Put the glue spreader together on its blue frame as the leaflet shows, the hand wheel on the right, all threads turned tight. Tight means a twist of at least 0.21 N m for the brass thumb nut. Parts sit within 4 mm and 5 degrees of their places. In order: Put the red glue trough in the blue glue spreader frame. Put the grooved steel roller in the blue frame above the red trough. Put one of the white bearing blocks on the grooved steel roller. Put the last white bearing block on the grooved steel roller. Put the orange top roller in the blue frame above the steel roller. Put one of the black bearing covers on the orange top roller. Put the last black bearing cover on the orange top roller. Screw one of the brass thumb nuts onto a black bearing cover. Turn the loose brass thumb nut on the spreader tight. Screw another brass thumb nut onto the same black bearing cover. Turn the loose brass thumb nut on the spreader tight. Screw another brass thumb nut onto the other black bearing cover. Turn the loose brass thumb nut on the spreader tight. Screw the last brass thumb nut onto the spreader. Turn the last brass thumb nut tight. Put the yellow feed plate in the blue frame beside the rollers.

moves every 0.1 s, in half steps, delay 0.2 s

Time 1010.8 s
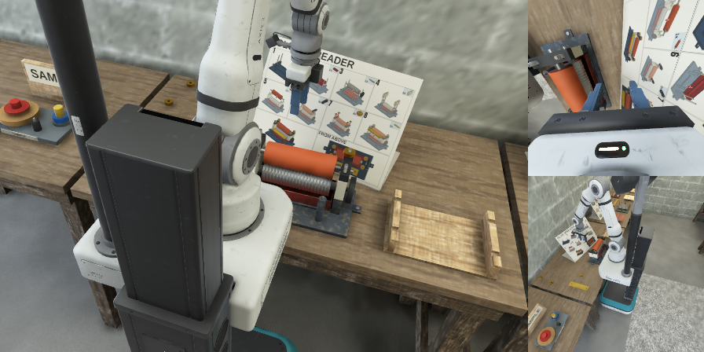C542 R524658489500600499538500593048e498530433

R433518576502460502500
R433518576502460500500
R435518574502460500500
R436518572502458500500
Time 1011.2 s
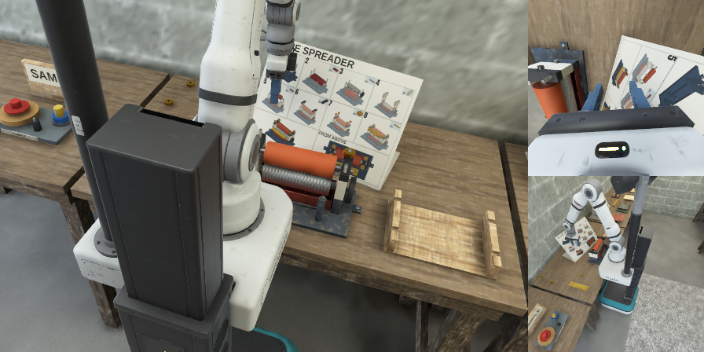C542 R510661504500600499511501599048e494534444

R436518572502458502500
R436518572500460502500
R438520573500460500500
R438520573502460500500
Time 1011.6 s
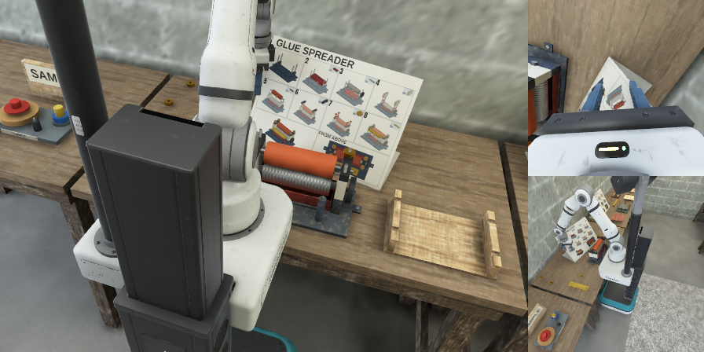C542 R495665521500600500478500598048e488541458

R436520572502460500500
R434520572502460500500
R433524574500460500500
R433524576500460502500
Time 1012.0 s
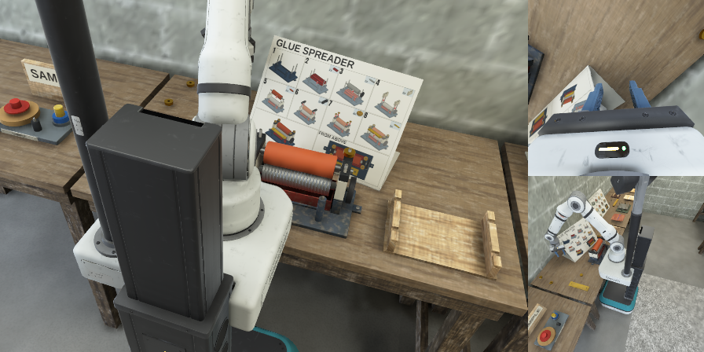C542 R483669534500600500454500589048e484547466

R433526578500460502500
R430528579502462500500
R428532581502462500500
R428536581502462500500
